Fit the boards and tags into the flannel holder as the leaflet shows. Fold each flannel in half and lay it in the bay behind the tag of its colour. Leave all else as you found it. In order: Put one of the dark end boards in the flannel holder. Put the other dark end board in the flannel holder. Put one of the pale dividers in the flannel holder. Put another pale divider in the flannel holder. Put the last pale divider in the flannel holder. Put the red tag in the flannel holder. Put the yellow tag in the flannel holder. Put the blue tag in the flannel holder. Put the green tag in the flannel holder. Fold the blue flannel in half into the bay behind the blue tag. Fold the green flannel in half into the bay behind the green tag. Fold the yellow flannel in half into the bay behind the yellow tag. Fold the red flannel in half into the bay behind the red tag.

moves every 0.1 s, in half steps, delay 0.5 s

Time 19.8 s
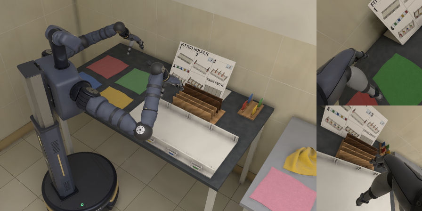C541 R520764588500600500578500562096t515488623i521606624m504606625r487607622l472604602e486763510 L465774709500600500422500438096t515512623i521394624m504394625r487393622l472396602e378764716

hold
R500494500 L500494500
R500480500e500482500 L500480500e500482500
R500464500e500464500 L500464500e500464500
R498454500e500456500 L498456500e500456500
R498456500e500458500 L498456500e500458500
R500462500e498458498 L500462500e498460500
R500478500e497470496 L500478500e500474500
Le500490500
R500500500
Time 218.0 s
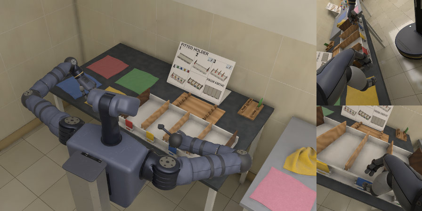C541 R526808534474594524559496580023t515528624i523565625m507566625r490541563l478539559e590750457 L405786594500600500412500547026t515473624i523432625m506433625r490460566l479461559e351743540

R565494510500528500500e504490482
R571498511502532502500e504492480
R575500513502534502500
R573500513500534500500
R573500511500534500500
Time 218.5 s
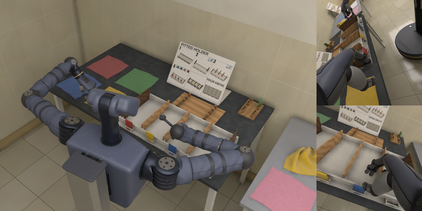C541 R531794534477594526566496575023t515528624i523565625m507566625r490540566l478539559e591743455 L405786594500600500412500547026t515473624i523432625m506433625r490460566l479461559e351743540

R573500513500534500500
R573500513500534500500
R573500511500534500500
R573500511502534500500
R573500513502534500500
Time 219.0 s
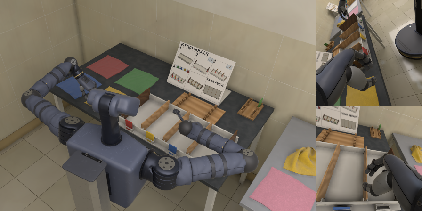C541 R551794538485593533586496551023t515528624i523565625m507566625r490540566l478539559e592742450 L405786594500600500412500547026t515473624i523432625m506433625r490460566l479461559e351743540

R571500513500534502500
R571500513500534502500
R573500513500532500500
R573500513500532500500
R571500513502534500500
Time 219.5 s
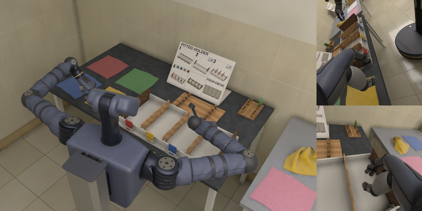C541 R570794541494593537597497523023t515528624i523565625m507566625r490540566l478539559e592742450 L405786594500600500412500547026t515473624i523432625m506433625r490460566l479461559e351743540

R573500513500534500500
R573498513500534500500e490496533
R573498515502534500500e490492533
R573500513502534500500e488498535
R571498513500532500500
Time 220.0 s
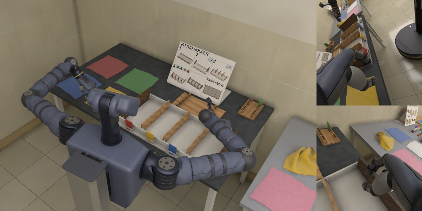C541 R593794545506593537599499488023t515528624i523565625m507566625r490540566l478539559e591743455 L405786594500600500412500547026t515473624i523432625m506433625r490460566l479461559e351743540

R563498512500530500500
R555502511500526500500
R539500509500518500500
R524498505500512498500
R512498501
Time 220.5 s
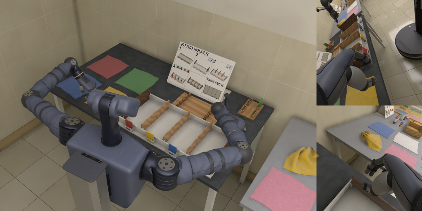C541 R614794548516593534590500457023t515528624i523565625m507566625r490540566l478539559e588742464 L405785594500600500412500547026t515473624i523432625m506433625r490460566l479461559e351744540

R504500499
hold
hold
hold
B505500500
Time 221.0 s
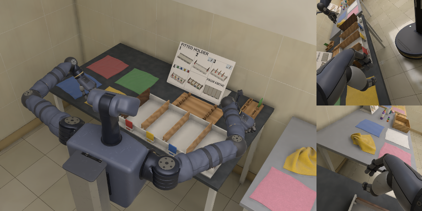C541 R625794551522593530581500441023t515528624i523565625m507566625r490540566l478539559e585743471 L405786594500600500412500547026t515473624i523432625m506433625r490460566l479461559e351744540

B515500500
B525500500
B535500500
B543500500
B551500500
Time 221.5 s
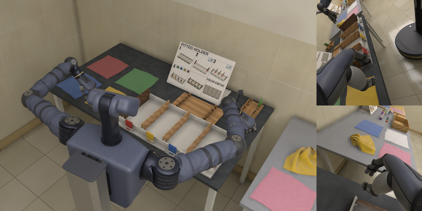C541 R626794551523593530581500441023t515528624i523565625m507566625r490540566l478539559e585743471 L405786594500600500412500547026t515473624i523432625m506433625r490460566l479461559e351744540

B557500501
B561500501
B564500500
B566500500
B566500500
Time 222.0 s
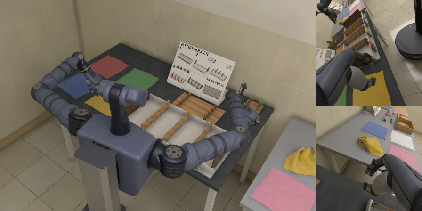C541 R636793569523593530581500441023t515528624i523565625m507566625r490540566l478539559e594743490 L415785613500600500412500547026t515473624i523432625m506433625r490460566l479461559e360744559

B564500500
B560500500
B555500500
B548500500
B540500501
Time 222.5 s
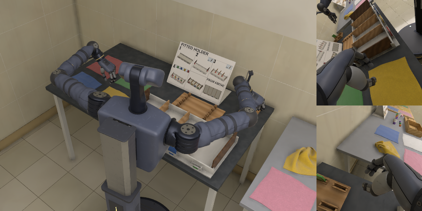C541 R652794601522593530581500441023t515528624i523565625m507566625r490540566l478539559e611743522 L431786645500600500412500547026t515473624i523432625m506433625r490460566l479461559e377744591

B532500501
B522500500
B511500500
hold
hold
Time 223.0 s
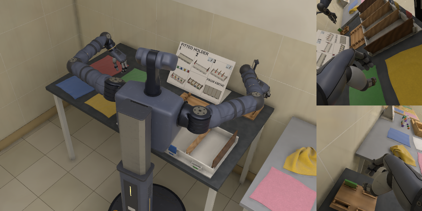C541 R665794628522593530581499441023t515528624i523565625m507566625r490540566l478539559e624743548 L444786671500600500412500547026t515473624i523432625m506433625r490460566l479461559e390744616

hold
hold
hold
R502510500
R502518500
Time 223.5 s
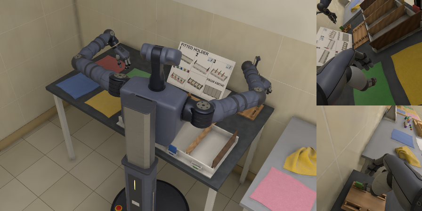C541 R668794633522593530581500441023t515528624i523565625m507566625r490540566l478539559e627743554 L447786676500600500412500547026t515473624i523432625m506433625r490460566l479461559e392744622

R504526500
R506532503
R506534503
R504532502500502500500
R504526500
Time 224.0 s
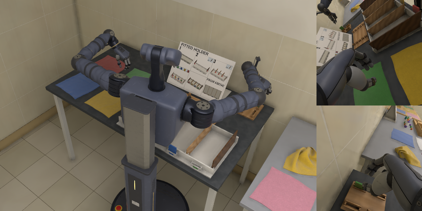C541 R668795633522593530581500441023t515528624i523565625m507566625r490540566l478539559e626743554 L447786676500600500412500547026t515473624i523432625m506433625r490460566l479461559e392744621

R504520500
hold
hold
hold
hold
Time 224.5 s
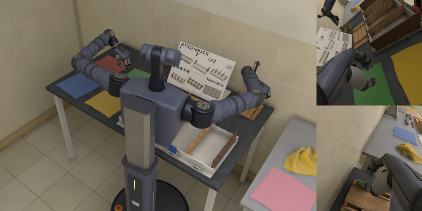C541 R669804633523593530580499440023t515528624i523565625m507566625r490540566l478539559e625748556 L447786676500600500412500547026t515473624i523432625m506433625r490460566l479461559e392744621

R500500500
R500506500
R500514500
R500522500500500502500
R500524500
R500524502
R502524500
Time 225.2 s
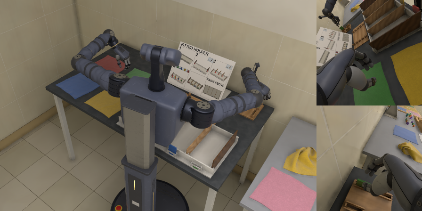C541 R670806634523593530580500440023t515528624i523565625m507566625r490540566l478539559e625749556 L447786676500600500412500547026t515473624i523432625m506433625r490460566l479461559e392744621

R502524500
R500522500
R500516500502498500500
hold
R500500500500500500500
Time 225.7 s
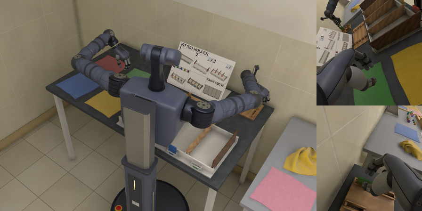C541 R669812634522593530580500440023t515528624i523565625m507566625r490540566l478539559e623752557 L447786676500600500412500547026t515473624i523432625m506433625r490460566l479461559e392744621

hold
Rt500504500i500495500m500496500
hold
Ri500494500m500496501
Rt500503500i500494499m500496500
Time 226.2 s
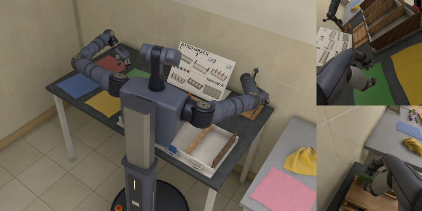C541 R670816634521593530581501441023t515528624i523565625m507566625r490540566l478539559e623753558 L447786676500600500412500547026t515473624i523432625m506433625r490460566l479461559e392744621

Rt500503501i500494500m500495500
Rt500503501i500495500m500494500
Rt500504500i500495500m500495500
Rt500506500i500495500m500495500
Rt500503500i500499500
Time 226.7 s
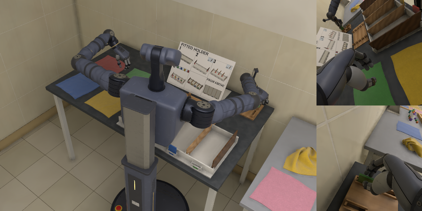C541 R670816634522593530581501441015t515531624i523560626m507562625r490540566l478539559e623753558 L447786676500600500412500547026t515473624i523432625m506433625r490460566l479461559e392744621

Rt501509497i499496498m499497498r500500499
Rt502517493i498492496m499493496r500500497l501500497
Rt502523490i497489495m499491494
Rt502521491r500500497
Rt502521492i497488495m499490495r500500497l501500498
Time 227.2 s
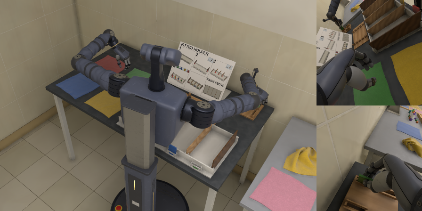C541 R670816634522593530581501441004t515535625i524553626m507554626r490540566l478539559e623753558 L447786676500600500412500547026t515473624i523432625m506433625r490460566l479461559e392744621

Rr500500497l501500498
Rt503521492r500500497l500500498
Rr500500497l500500498
hold
Rr500501498l500501498
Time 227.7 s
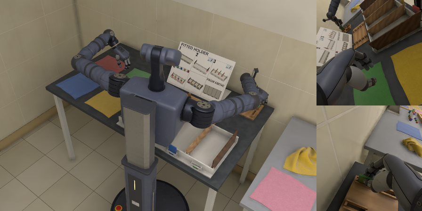C541 R670816634522593530581501441001t515538624i523553625m506554625r490540563l479539557e623753558 L447786676500600500412500547026t515473624i523432625m506433625r490460566l479461559e392744621

R500494500
R500486500
R500482498r499501499l500501499
R500480498
R500478500
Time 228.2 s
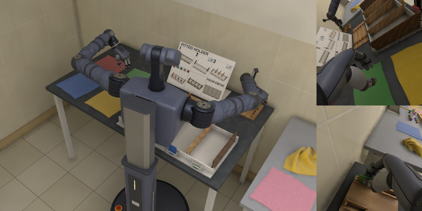C541 R670816634522593530581501441001t515537624i523553625m506553625r491540558l479540553e623753558 L447786676500600500412500547026t515473624i523432625m506433625r490460566l479461559e392744621

R500478500r500502499l500501499
R499472496
R497462494
R497452494
R495446493
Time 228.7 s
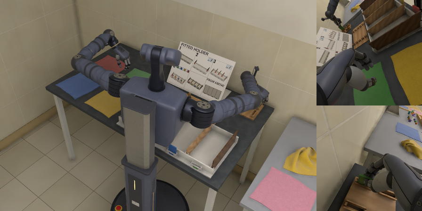C541 R670811634522593530581501441001t515537624i523553625m506553625r490541557l478541551e624751557 L447786676500600500412500547026t515473624i523432625m506433625r490460566l479461559e392744621

R495452493
R497464496
R499478496
hold
hold
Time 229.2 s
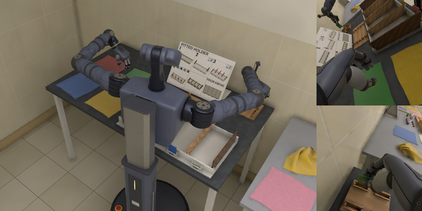C541 R669800633522593530581501441001t515537624i523553625m506553625r490543556l478542551e626746554 L447786676500600500412500547026t515473624i523432625m506433625r490460566l479461559e392744621

hold
R500500500 B498500500
B491500500
B481500500
B472500500
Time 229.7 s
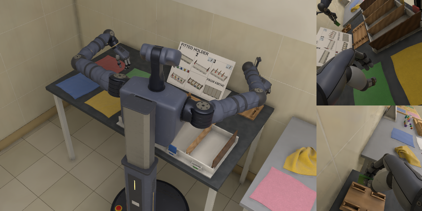C541 R668795632522593530581501441001t515537624i523553625m506553625r490543556l478542551e627743553 L447786676500600500412500547026t515473624i523432625m506433625r490460566l479461559e392744621

B463500501
B455500501
B448500501
B442500500
B437500500
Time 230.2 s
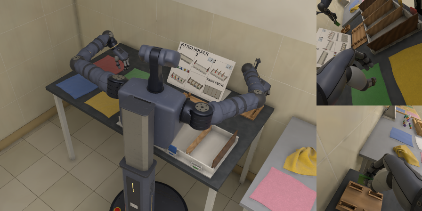C541 R665795626521593530581500441001t515537624i523553625m506553625r490543556l478542551e623743546 L443786670500600500412500547026t515473624i523432625m506433625r490460566l479461559e389744615

B435500501
B433500501
B433500501
B435500501
Rt502521492 B438500501
